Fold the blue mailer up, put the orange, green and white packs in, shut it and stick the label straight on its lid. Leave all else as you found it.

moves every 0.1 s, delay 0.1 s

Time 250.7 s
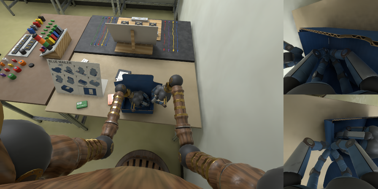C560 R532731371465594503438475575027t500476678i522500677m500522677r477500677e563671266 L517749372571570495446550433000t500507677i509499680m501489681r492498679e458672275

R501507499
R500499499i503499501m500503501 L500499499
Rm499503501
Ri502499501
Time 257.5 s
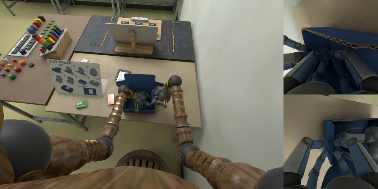C560 R532732372466594501437476573033t500473679i525499678m499526678r473500679e563671267 L523749372572569499450551431000t500507678i510499680m501490680r491498679e458673273

R509491499i501501500m501500500
R511496499m501501501
R507502499
R502506499
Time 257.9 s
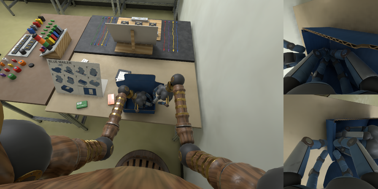C560 R536731372466594501437476573033t500473679i526500678m500526679r473500679e563671267 L523749372572569499450551431000t500507678i510499680m501490680r491498679e458673273

R500507499
R500506499
R500506498500500500500
Ri501501501m499502501
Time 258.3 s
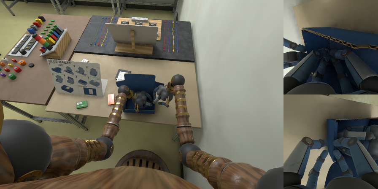C560 R536732373465594502437475573033t500473679i526500678m501526678r473500679e564671267 L523749372572569499450552431000t500507678i510499680m501490680r491498679e458673274

hold
hold
R498506498i501500502 L502502498
R497506498 L503501498
L505500498
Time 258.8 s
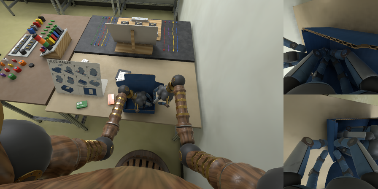C560 R535732373465594502437475573033t500473679i525500678m500526678r473500679e564671267 L524749372572569499449551431000t500508678i509499680m501490680r491499680e458673274

L505500498
Ri503501502m500503502 L505500498
Ri504501503 L504500499
Rm500504502
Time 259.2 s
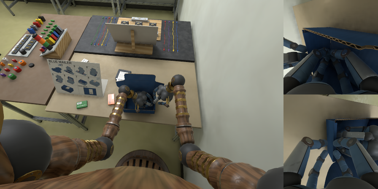C560 R535732373465594502437475573032t500473679i525499678m500525678r473500679e564671267 L524749372572569499449551431000t500508678i509500680m501491680r491499680e458673274

Ri505502503m500504503
hold
R499509498m501505503
R498512498i506502503 L503501499
R498515498 Lt500469475i452500456m500548456r547501457
R498517498m500506503 Lt500474480i458499465m501542465r541502465
Ri505503504 Lt500469475i452500456m500548456r547502457
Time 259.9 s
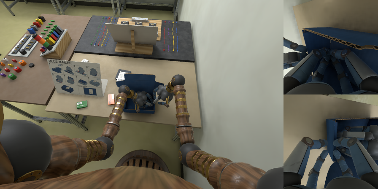C560 R536732373464593502437474573032t500473679i526499678m501525678r473500679e564670268 L524749373572569499449551431000t500508678i509500680m500491680r491499680e458673275

Ri505503504
Rm498507504 Lm500548457
Lt500468476r548501458
Ri505504505m498508504
R497514497
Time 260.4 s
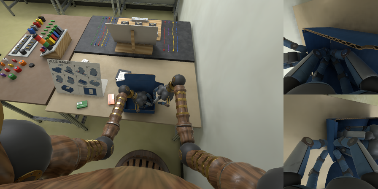C560 R536732374463593502437474573033t500473679i526500678m501526678r473500679e564670269 L524749373572569499449551431000t500508678i509500680m501491680r491499680e458673275

R497512497m497508504 Lr548501457
R497511497m497508504 L502500499
R497509498
R497509498 L501500499
L500500499i451500456
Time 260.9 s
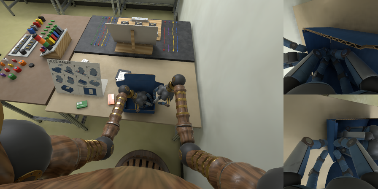C560 R536732373464593501437475573034t500473679i526501679m501527679r473500679e564670268 L524749373572569498449551431000t500508678i509500680m501491680r491499680e458673274

Ri507502504
hold
Rm497508504
hold
Ri508502504 L500500499
Rm496508503 L499499499
L499498499
R497509498i508501503 Lm499549456
R497508498
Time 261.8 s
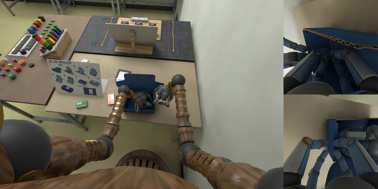C560 R536732373464593501437475573034t500473679i526501679m501527679r473500679e563671268 L523749372572569498449551431000t500508678i509500680m501490680r491499680e458673274

Ri509501503 L499500500
R497507498
R498506498i509501504
R498505498 Lt500469475i452500456m500548456r547501457
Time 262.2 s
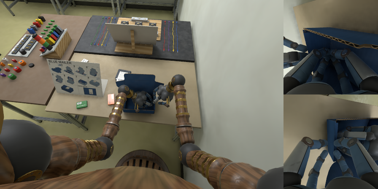C560 R536732372465594502437475573034t500473679i527501679m499527679r473500679e564671267 L523749372572569498449551431000t500508678i509500680m501491680r491499680e458673274

Ri508500504 Lt500474480i458499465m500542465r541500465
Lt500479485i465499473m501535473r534500474
Lt500485489i473498481m500527481r526499482
Ri508499503 Lt500491494i482499489m500518488r517500489
Lt500498497i491499494m499509494r508500495
R497508498m498506503 Lt500499498i494500496m499506496r505500496
R497510498 Li494500496r505500496
R498512498i508499504 Lm499506496r506500496
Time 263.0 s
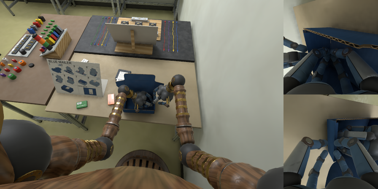C560 R535732373465593502437474573034t500473679i527501679m499527679r473500679e564671267 L523749372572569498449551431003t500511678i511500680m500489680r489500680e458673274

R498514497 L501500499
R497516497i507499504 Lt500497498r506500497
R497518497m498506503 L501501500i494499497
Lt500498499m500506497r506501497
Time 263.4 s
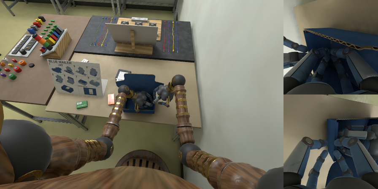C560 R536732374463593502437474573034t500473679i528500678m500527679r473500679e564670268 L524749373572569498449551431003t500512678i511501680m500489680r489500680e458673275

Ri506499504
Ri506498504
Ri505498504 Lr505501497
Lt500486491i477499485m500523485r523501485
R496520496 Lt500474482i461499469m500539469r539500469
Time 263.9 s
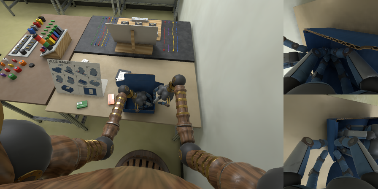C560 R536732374463593502437473573034t500473679i528500678m500527679r473500679e564670269 L524749373572569498449551431003t500512678i511501680m500489680r489500679e458673275

R495522496 Lt500467476i453499458m500547458r547500459
R494524495i504498505 Li453499458
R493525495i504499505 Lm500546459
R494526495 Lm500547459r546501459
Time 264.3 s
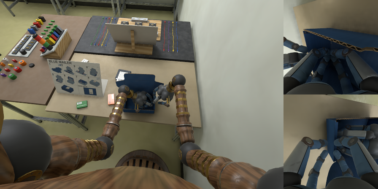C560 R535732374462593502437473573033t500473679i527499678m499526678r473500679e564670269 L524749373572569498449551431000t500508677i509500679m501491679r491499678e458673275

Rm499508505 Lt500469477
Ri506500506 Li453500459r547501459
Rm500509505 Lt500474481i458499466m499541466r541500467
Lt500479486i466499475m499534475r534500475
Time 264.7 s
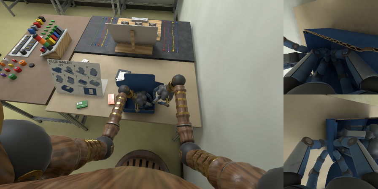C560 R535732374462593502437473573033t500473679i526499678m498526678r473500679e564670270 L524749373572569498449551431000t500508677i509500679m501491679r491499679e458673276

Ri506501507m501509506 Lt500485490i474498482m499526482r525499482
R495525496 Lt500491494i483498489m500517489r517500489
R496520496i507501507m501510506 L501501501t500497498i492498496m500508495r507500496
R498514496m502510505 L502501501t500499499i495497497m500505497r505500497
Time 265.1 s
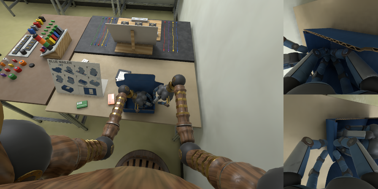C560 R535732374462593501437473573033t500473679i526500679m498526679r473500679e564670270 L523749373572569498449551431001t500510678i510500680m500490680r490500680e458673276

R498509497 L502501501r505501497
R498503497 Lt500486491i477498485m500523485r522501485
R496500497i508499504 Lt500474482i461498469m499539469r538501470
R495498497i508499503m501506502 Lt500468476i452498458m499547458r547500459
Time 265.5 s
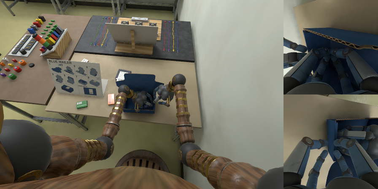C560 R536731373464593501437475574037t500473679i526501681m500530682r473500679e564670267 L524749372572569498449551431001t500510678i510500680m501490679r490500679e458673274

R496500497i508500502m501503501 Li453499458m499547458
R498503498i506500500m500496497 Lt500469477m499547459
R499505498i498500497m500493496 Li453500458r546501459
R499505499i495500496m499493497 Lt500469477
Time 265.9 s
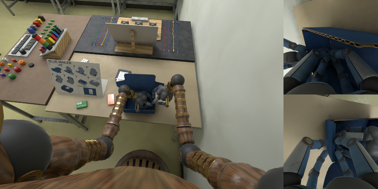C560 R535732372466594501437476573038t500473679i532500682m501531681r473500679e564671266 L524749372572569498449551431000t500508677i509500679m501491679r491499679e458673273

R499506499i494500497 Li452500458m499548458r547501459
R500505499i495500497m499497499
R501504499 Li453499458m500547458r546500459
Ri497499498m499497499 Lt500474481i458499466m500541466r541500467
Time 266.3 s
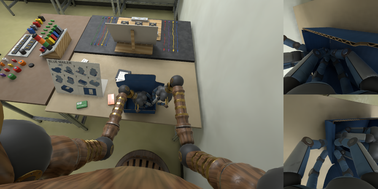C560 R534734372465594502437475573035t500473679i527500679m501528679r473500679e564671266 L524749372572569498449551431000t500508678i509500680m501491680r491499679e458673273

Lt500480486i466499474m501534474r533499475
Lt500486490i474500482m501526482r525500483
R500500499m499498499 Lt500492494i483500489m501517489r516501489
Lt500492495i483500490m500517490r515501491
R500499499i499500500 L500499499t500482488i469500478m500530478r529500479
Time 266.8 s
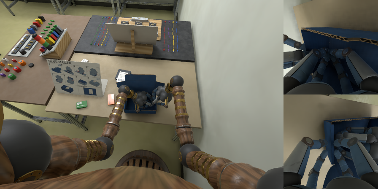C560 R534734372466594502437475573034t500473679i526500678m500527679r473500679e564671266 L524749372572569498449551431001t500510678i511500680m501490680r491499679e458673273

Rm499498499 Lt500472480i457500464m500543464r542500465
Ri500500501 L500500499t500468476i452500457m500548457r547500458
Rm499500500 Lt500468476
Li452500457m499547458
Ri501500500
Lt500469477m499548458r547501459
Rm500501500 Lt500468477i451500457
L503498499t500473481i457499465m500543465r542500466
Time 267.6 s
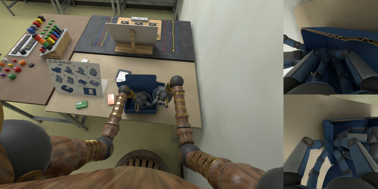C560 R534734372466594502437476573033t500473679i527500679m499526679r473500679e564671266 L524749372572569498449551431000t500508678i510500680m501491680r491499679e458673273

R500499499500499500500 L506497498500499500500t500479485i464499473m500535473r535500474
R501494500500498500500 L506500498t500485489i472499480m501528480r527500481
R502489500500498500500 L504504499500499500500t500491494i481499488m500519488r518499489
R506490500500498500500 L502504500t500497497i490500494m500510494r508499495
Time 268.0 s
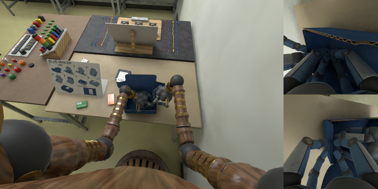C560 R535731372466594501435475572034t500473679i527500679m499527679r473500679e563670267 L526749372572569499450551430000t500509678i510500680m501490680r491499680e458673273

R510494499 Lt500494496i487500492m499513492r511500493
Lt500482488i469500478m499531478r529500479
R503499499 Lt500471479i454500461m499546462r544501463
Lt500468476i451500456m499549457r547501458
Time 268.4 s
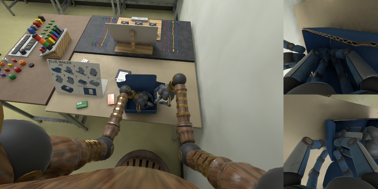C560 R538730372466594500434475571034t500473679i527500679m499527679r473500679e564670268 L526749372572569499450551430000t500509677i510500680m501490680r491499679e458673273

Lt500469477i452500457
R500500499 Li452500457
R500503500
R501505500 Lt500469477i451500457r547502459
R501506500
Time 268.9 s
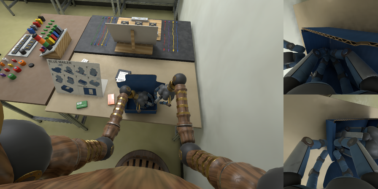C560 R538731372466594500434476571034t500473679i527500679m499527679r473500679e564670268 L526749372572569499450551430000t500508677i510500680m502490680r492498679e458673273

R500505499
R500505499500500499500 L502501498r547502458
R500505499m500500501 L503500498m498549457
Ri499500501 L503499499
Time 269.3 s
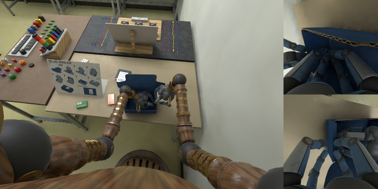C560 R538731373466594500434476571034t500473679i527500678m500526678r473500679e564670269 L526749372572569500450551430000t500508678i510500680m501490680r492498679e458673274

Rm500500501 L504499499
Ri499501501
Rm500501501
hold
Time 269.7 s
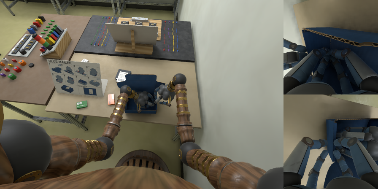C560 R538731373465594500434476571033t500473679i527499679m500526679r473500679e564670268 L527749372572569499450551430000t500508678i510500680m501491680r492499680e459673274

hold
R499509498
R498512498
R498515497i499502501m500502501
R498518497 L503500499t500469476m499548457r547502457
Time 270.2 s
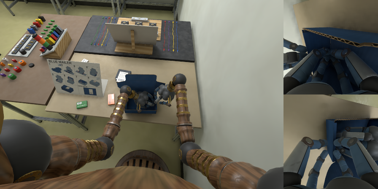C560 R538732373465594500434475571033t500473679i527499678m500526678r473500679e564670269 L527749373572569499450551430000t500508678i510500680m501491680r491499680e459673274

R499520497 Lt500474480i457499464m500542465r541502465
R498523497m501503503 Lt500479486i465498474m500535474r534503474
Lt500485490i473498482m501527482r526503482
R498523496 Lt500484489i471498480m501529480r528503480
